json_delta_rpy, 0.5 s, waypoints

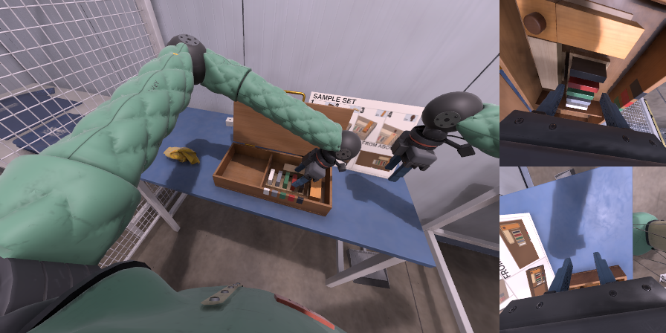R 566 -364 179, 0 0 -100, -99 11 0, 40. L 572 -87 81, 5 47 -88, -99 12 0, 67. Base. Head 12 48. Camera 140 10 589, 65 14 -74, 20 -98 -1

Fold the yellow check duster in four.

{"right": {"position": {"x": -0.2, "y": -0.1, "z": 0.1}}, "left": {"position": {"x": 4.5, "y": 52.8, "z": 46.6}, "rotation": {"roll": -1.9, "pitch": 3.4, "yaw": 0.6}, "grip": 0.31}, "base": {"forward": 0.0, "left": 0.1, "turn_left": 0.0}}
